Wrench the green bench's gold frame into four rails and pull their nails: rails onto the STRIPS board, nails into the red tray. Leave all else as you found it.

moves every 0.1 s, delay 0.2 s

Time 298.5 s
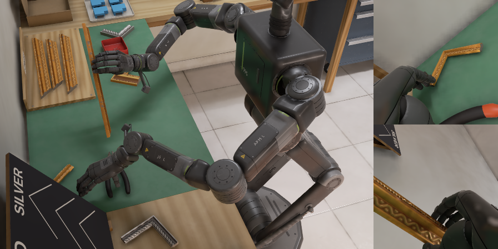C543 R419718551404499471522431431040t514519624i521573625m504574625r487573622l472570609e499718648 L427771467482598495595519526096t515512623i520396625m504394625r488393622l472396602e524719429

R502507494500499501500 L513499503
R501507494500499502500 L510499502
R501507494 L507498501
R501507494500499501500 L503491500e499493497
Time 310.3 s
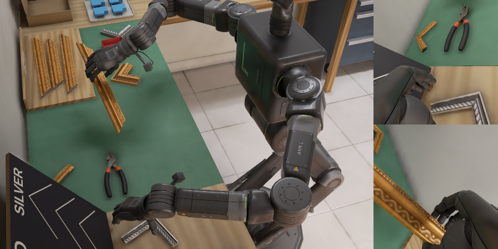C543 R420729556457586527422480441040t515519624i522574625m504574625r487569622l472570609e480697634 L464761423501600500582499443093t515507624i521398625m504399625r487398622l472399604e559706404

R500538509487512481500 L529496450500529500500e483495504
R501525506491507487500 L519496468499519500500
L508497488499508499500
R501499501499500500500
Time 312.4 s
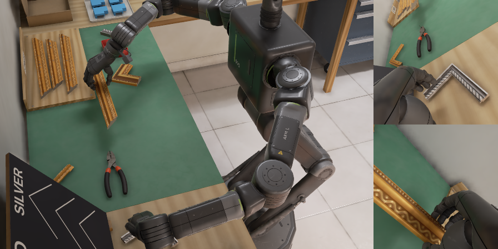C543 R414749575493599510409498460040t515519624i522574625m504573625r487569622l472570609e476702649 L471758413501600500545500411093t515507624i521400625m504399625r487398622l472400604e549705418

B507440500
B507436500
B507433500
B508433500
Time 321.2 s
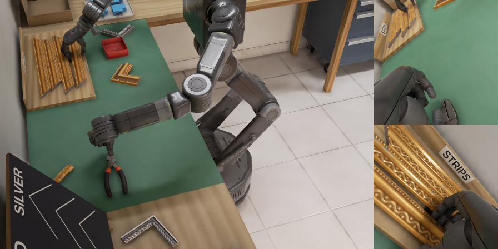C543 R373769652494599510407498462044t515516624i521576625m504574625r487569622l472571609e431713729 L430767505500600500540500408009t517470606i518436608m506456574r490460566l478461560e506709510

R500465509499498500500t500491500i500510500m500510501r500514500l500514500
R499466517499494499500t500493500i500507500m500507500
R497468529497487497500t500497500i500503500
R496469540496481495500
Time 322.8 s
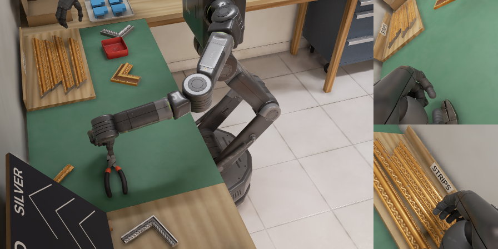C543 R370741676500600500428500431060t515509624i521585625m504585625r487585622l472587609e442698749 L430767505500600500539500408009t517470606i518436608m506456574r490460566l478461560e506709510

hold
L500504500
L500510499
L500512499501501501500
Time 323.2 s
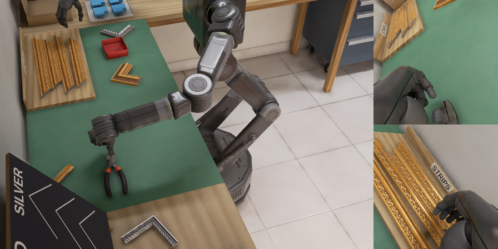C543 R371741676500600500428500431060t515509624i521585625m504585625r487585622l472587609e442698749 L430767505500600500540500408009t517470606i518436608m506456574r490460566l478461560e506709510

L501510500
L501509500
L501508500
hold
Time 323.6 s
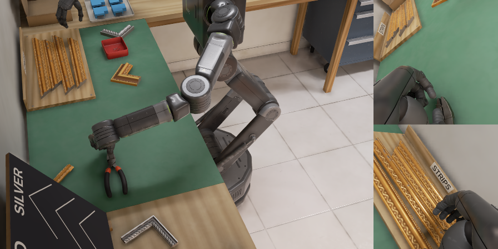C543 R371741676500600500428500431060t515509624i521585625m504585625r487585622l472587609e442698749 L430772505499600501539501408009t517470606i518436608m506456574r490460566l478461560e505711511

L501501501
hold
hold
Lt500498500i500503500
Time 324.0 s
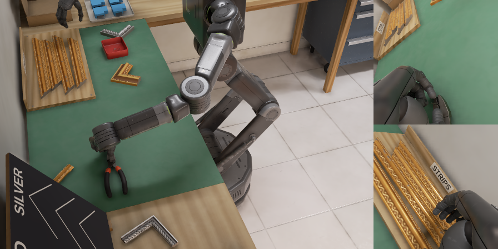C543 R371741676500600500428500431060t515509624i521585625m504585625r487585622l472587609e442698749 L430774504499600501539501408009t517470606i518436608m506456574r490460566l478461560e504712511

Lt500495500i500505500
Li500505500
Li500505500
Li500505500
Lt500499500i500505500
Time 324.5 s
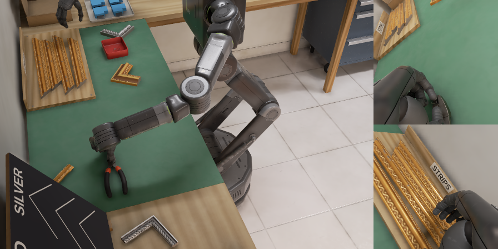C543 R371741676500600500428500431060t515509624i521585625m504585625r487585622l472587609e442698749 L430774504499600501539501408003t517466606i518440608m506456574r490460566l478461560e504712511

Lt500498500i501505499
Lt500497500i500505499
Lt500497500
Lt500497500i500502500
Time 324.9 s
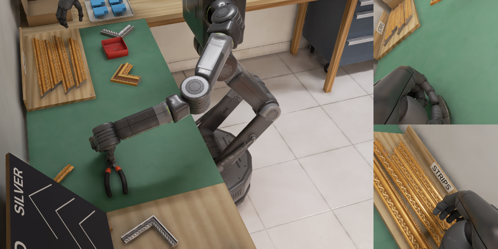C543 R371741676500600500428500431060t515509624i521585625m504585625r487585622l472587609e442698749 L430774504499600501539501408000t517464606i519446608m506457574r490460566l478461560e504712511

Lt500500499i500501499
Lt501498498i501504498m500500498r500500498l501500498
Lt501497498i501505497m500500497r500500497
Lm500500497l501499497
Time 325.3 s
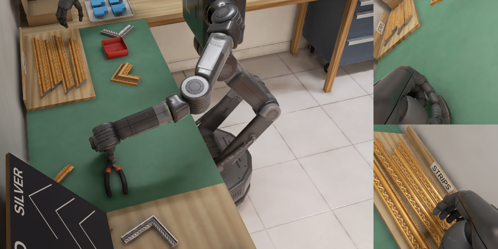C543 R371741676500600500428500431060t515509624i521585625m504585625r487585622l472587609e442698749 L430774505499600501539501408000t517462606i519448608m506457574r490460566l478461560e504712511

Lt500496499m500500497r500500497
Lt500497499i500502499m500500497r500500497l500500498
Lt500498500m500500497r500500497l500500498
Lm500500497r500499498
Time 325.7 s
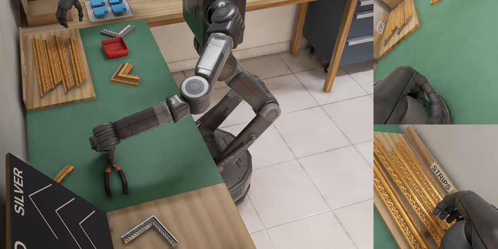C543 R371741676500600500428500431060t515509624i521585625m504585625r487585622l472587609e442698749 L430774504499600501539501408000t518462606i519450607m507456571r490460563l479460556e504712511

Lm500500499l500499499
L500499500
hold
hold
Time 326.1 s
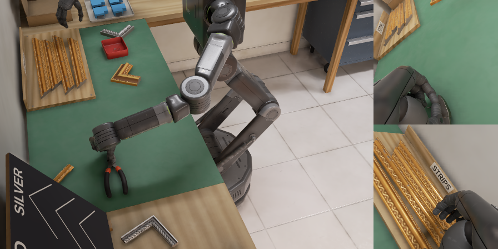C543 R371741676500600500428500431060t515509624i521585625m504585625r487585622l472587609e442698749 L430774504499600501539501408000t518461606i519450608m507456567r491459560l479460554e504712511

hold
L500498502
L500496503
L500494504
L500492504
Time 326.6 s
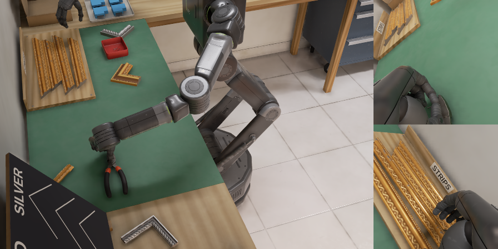C543 R371741676500600500428500431060t515509624i521585625m504585625r487585622l472587609e442698749 L430774505500600501539501408000t518461606i519450608m507456567r490459560l479459554e504712511

L500490505
L500488506
L499486508
L498485510
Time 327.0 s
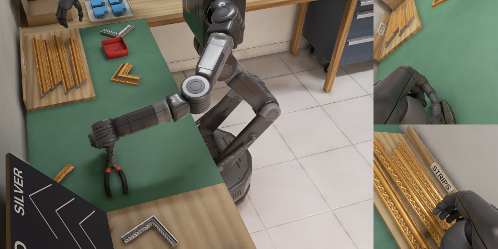C543 R371741676500600500428500431060t515509624i521585625m504585625r487585622l472587609e442698749 L429771506499600501539501408000t518461606i519450608m507456567r490459560l479459554e505711511

L498489508
L500495503
hold
hold
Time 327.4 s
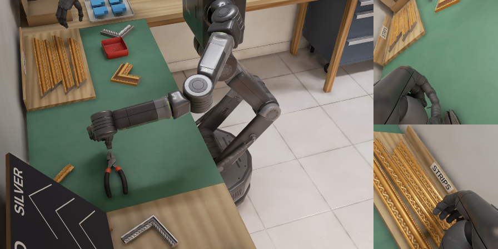C543 R371741676500600500428500431060t515509624i521585625m504585625r487585622l472587609e442698749 L428766510499600500539501408000t518461606i519450608m507456567r490459560l479459554e506709510

hold
L499497518500498500500e506496497
L497494537500496500500
L496493546500496500500
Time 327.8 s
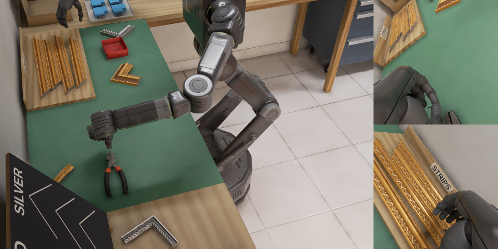C543 R371741676500600500428500431060t515509624i521585625m504585625r487585622l472587609e442698749 L428766510499600501539501408000t518461606i519450608m507456567r490459560l479459554e506709510

L496495547500496500500
L495496550500495500500
L495497555500495500500
L495498559500495500500e494501502
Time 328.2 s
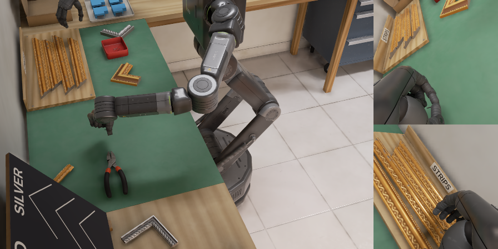C543 R371741676500600500428500431060t515509624i521585625m504585625r487585622l472587609e442698749 L427764526500600500544500410000t518461606i519450608m507456567r490459560l479459554e510709508

L495498561500494500500e490499503
L494498560501494501500e486501505
L494498560501494501500e482503507
L495498560500494500500e478504510
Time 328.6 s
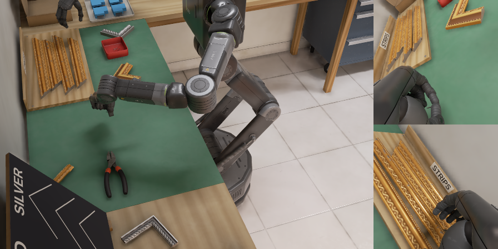C543 R371741676500600500428500431060t515509624i521585625m504585625r487585622l472587609e442698749 L424763550500600499551499414000t518461606i519450608m507456567r490459560l479459554e508709509

L495498560500494500500e474504513
L494498560501494500500e470504516
L494499560501494500500
L495499561500494500500
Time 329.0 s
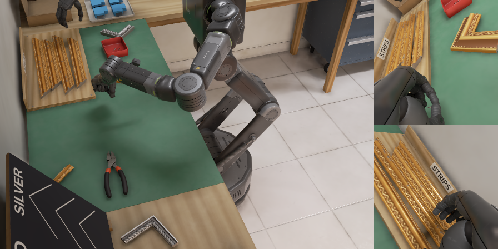C543 R371741676500600500428500431060t515509624i521585625m504585625r487585622l472587609e442698749 L422763576500600499558500418000t518461606i519450608m507456567r490459560l479459554e499711513

L495498559500493501500
L495498559500493501500
L495498559501494500500
L495499560501494500500
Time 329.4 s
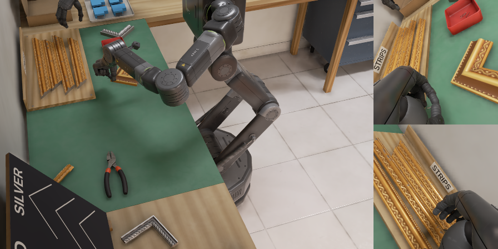C543 R371742676500600500428500431060t515509624i521585625m504585625r487585622l472587609e442698749 L419763602500600500565500424000t518461606i519450608m507456567r490459560l479459554e484713523

L495499560500494500500e467506544
L495498559500494500500e470504547
L495498559500494501500e473504550
L495499559500494501500e476505553
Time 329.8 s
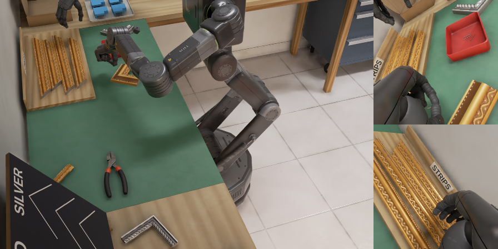C543 R371742676500600500428500431060t515509624i521585625m504585625r487585622l472587609e442698749 L417763627500600500571500430000t518461606i519450608m507456567r490459560l479459554e470717540

L495499559500494501500e480504555
L495498559501494500500e484502558
L495498555501494500500e488499555
L498498534e494499536
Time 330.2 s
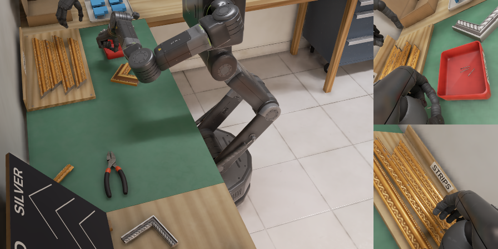C543 R371742676500600500428500431060t515509624i521585625m504585625r487585622l472587609e442699749 L414763653500600499577500436000t518461606i519450608m507456567r490459560l479459554e460719563

L500498512500499501500t500498499i501503498
hold
hold
R501499499
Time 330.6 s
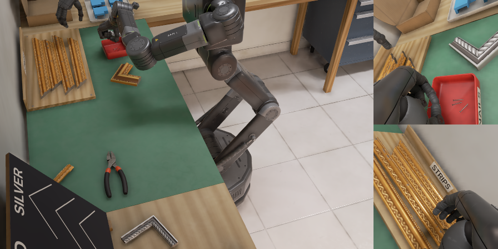C543 R370741677500600500428500431060t515509624i521585625m504585625r487585622l472587609e442698749 L413762668500600500580500441000t518461606i519450608m507456567r490459560l479459554e457718578

hold
L502503502r499500501
L503510506
L503516507
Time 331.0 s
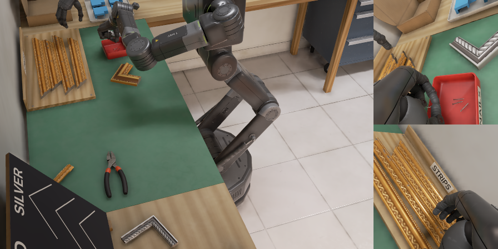C543 R370742676500600500428500431060t515509624i521585625m504585625r487585622l472587609e442698749 L413763668500600500580500441000t518461606i520450608m507456567r490459560l479459554e457718578

L502519504
L501519501
L501519499
L502515499
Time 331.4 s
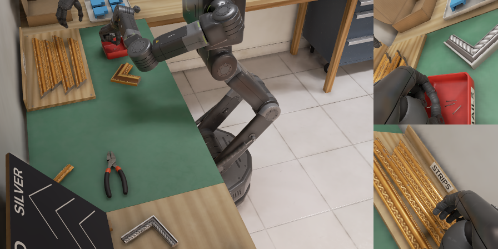C543 R370742676500600500428500431060t515509624i521585625m504585625r487585622l472587609e442698749 L413769670500600500580500440000t518461606i520450608m507456567r490459560l478459554e458722580

L501507499
hold
hold
hold
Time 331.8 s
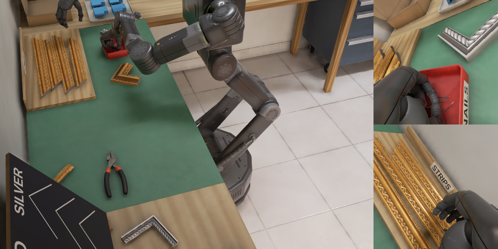C543 R370742676500600500428500431060t515509624i521585625m504585625r487585622l472587609e442698749 L413775670500600500580500440000t518461606i520450608m507456567r490459560l478459554e460725581

hold
hold
L502499498
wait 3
Lt500499500i500502499
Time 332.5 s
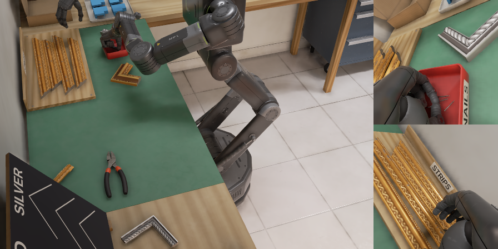C543 R370742676500600500428500431060t515509624i521585625m504585625r487585622l472587609e442698749 L413775670500600500580500440000t518461606i520450608m507456567r490459560l478459554e460725580

Li500501500
Lt500501500i500499500
Lt500502500
Lt500503500i500497500
Lt500507500i499491500m500500503r500500502l500500502
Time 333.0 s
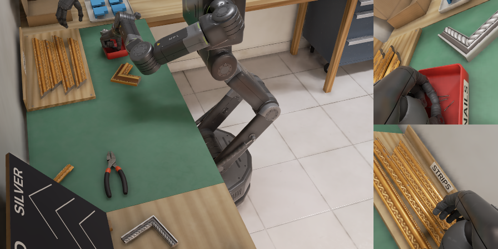C543 R370742676500600500428500431060t515509624i521585625m504585625r487585622l472587609e442698749 L413775670500600500580500440000t518461606i520450608m507456567r490459560l478459554e460725580

Lt500507500i498489500m500500505r500501503l500502503
Lt500504500m500500505r500501504
Ll501501503
Lm500500502r500500502
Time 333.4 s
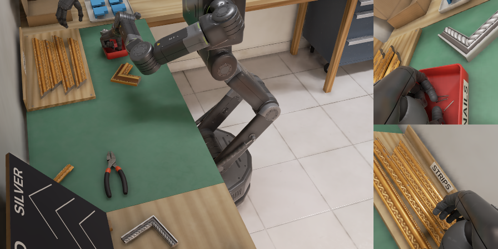C543 R370742676500600500428500431060t515509624i521585625m504585625r487585622l472587609e442698749 L413775670500600500580500440004t518468606i519441608m507457570r490459562l478460556e460725580

L501497499r500500502
L501488499
L501477500
L501467500e492482500
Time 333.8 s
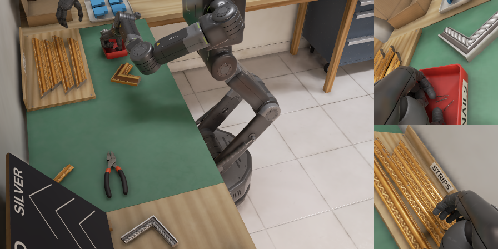C543 R370742676500600500428500431060t515509624i521585625m504585625r487585622l472587609e442698749 L413775670500600500580500440007t518469606i518437608m507457574r490460566l479461559e460725580

L501463500e491478499
L501460499e489469498
L502463499e490468499
L502476499
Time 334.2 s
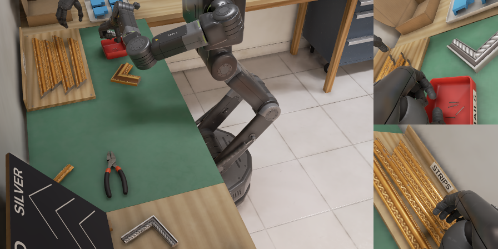C543 R370742676500600500428500431060t515509624i521585625m504585625r487585622l472587609e442698749 L413761670500600500580500440007t518469606i518437608m507457574r490460566l479461559e457719579

hold
hold
hold
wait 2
Lt500503504i499496506m499500504r500500501
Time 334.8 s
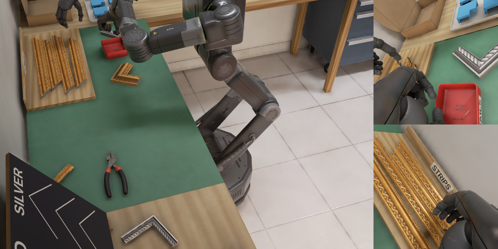C543 R370742676500600500428500431060t515509624i521585625m504585625r487585622l472587609e442698749 L413753670500600500580500440007t518469606i518437608m507457574r490460566l479461559e455710579

Lt500514514i499483515m499495522r500502512l501501504
Lt501530518i501468516m497473543r499492537l501499526
Lt499535512i503465508m497448544r496456552l497476546
Lt499526503i504478501m497450525r498432538l491442538
Lt497514498i503491498m501466506r499453516l492442516
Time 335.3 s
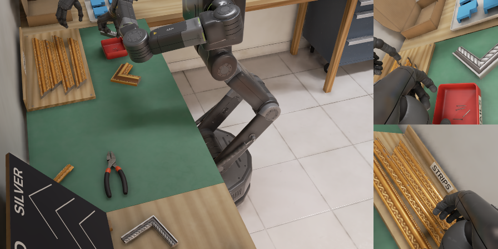C543 R370742676500600500428500431060t515509624i521585625m504585625r487585622l472587609e442698749 L413753670500600500580500440051t518492624i517410625m503442611r489458595l480463578e455710579

Lm501483499r501477499l497465498
Lr500491498l501487495
Lm501497500l501493496
hold
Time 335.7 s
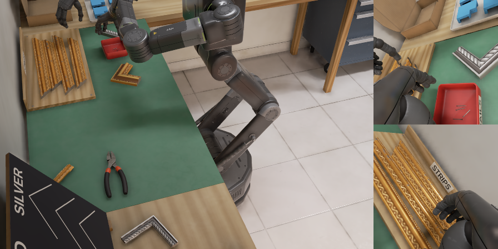C543 R370742676500600500428500431060t515509624i521585625m504585625r487585622l472587609e442698749 L413753670500600500580500440096t515512623i521398625m503395625r488399622l471401605e455710579

hold
L504500472500496500500t500492501i500502500m500505500r500505500l499504502
L508501444500492500500t500491501i500502500
L510503428500490500500m500505500r500505500e515504439
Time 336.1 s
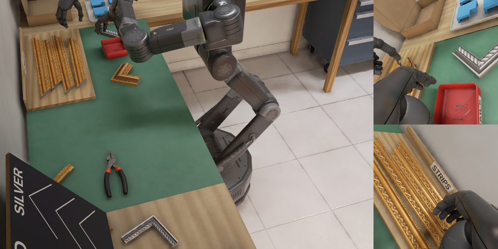C543 R370742676500600500428500431060t515509624i521585625m504585625r487585622l472587609e442698749 L414753670500600500580500441096t515512623i521399626m504394625r487394621l473398604e455710579

L511503428500490500500m500505500r500505500e519502441
L511503431500491500500m500505500e524502444
L511503433500491500500m500503500e529501446
L510502432500491500500t500496501i500493498m500501500
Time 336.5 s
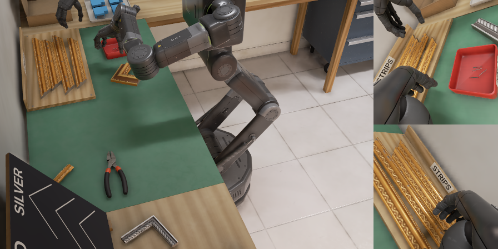C543 R371742676500600500428500431060t515509624i521585625m504585625r487585622l472587609e442698749 L417755640499600500588501453085t515503624i521405627m504401625r487402621l472405607e460712556

L510503431499491499500t500494501i500495499
L510504431499490499500t500501500i500497498
L510503432500490500500e542494458
L510502431500491500500i500502499
